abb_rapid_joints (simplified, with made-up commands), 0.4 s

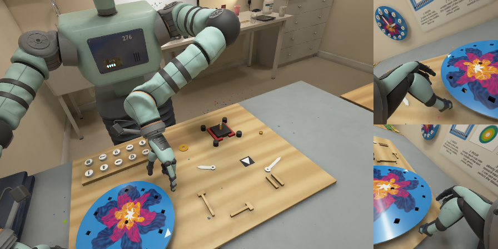R joints 61 43 -28 59 104 -78 10, 660 -237 62, -16 30 -94, 89 46 0, 48, tips 13 -2 104, 13 80 104, 5 37 62. L joints 102 30 -99 98 73 -86 164, 549 -24 61, 16 -30 -94, -88 -47 0, 48, tips 13 2 104, 13 -81 105, 5 -37 62. Torso joints 201. Base. Camera 876 -46 480, -74 25 -62, 40 91 -10
T_ROB_R: MoveAbsJ [61.3,43.5,-27.5,58.6,104.0,-77.6,9.7], v10, fine, tool0;
T_ROB_R: g_MoveTo 48.1;
T_ROB_R: Set_thumb [13.0,-2.3,103.6];
T_ROB_R: Set_index [12.6,80.4,104.1];
T_ROB_R: Set_middle [5.5,36.6,62.0];
T_ROB_L: MoveAbsJ [102.2,29.9,-98.5,98.1,72.7,-85.9,164.4], v10, fine, tool0;
T_ROB_L: g_MoveTo 48.1;
T_ROB_L: Set_thumb [13.1,1.9,103.6];
T_ROB_L: Set_index [13.2,-81.0,104.7];
T_ROB_L: Set_middle [4.7,-36.5,62.3];
Set_torso [200.8];
Set_base [0.0,0.0,0.0];

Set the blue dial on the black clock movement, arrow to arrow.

T_ROB_R: MoveAbsJ [60.9,42.4,-27.5,56.9,103.3,-76.5,7.8], v40, fine, tool0;
T_ROB_R: g_MoveTo 48.4;
T_ROB_R: Set_index [12.7,80.8,103.8];
T_ROB_R: Set_middle [5.5,36.5,61.8];
T_ROB_L: MoveAbsJ [100.7,29.1,-99.0,96.9,71.0,-85.2,164.4], v30, fine, tool0;
T_ROB_L: g_MoveTo 48.2;
T_ROB_L: Set_thumb [13.1,2.0,103.2];
T_ROB_L: Set_index [13.2,-81.1,104.6];
T_ROB_L: Set_middle [4.7,-36.5,62.2];
Set_base [-0.1,0.2,0.0];
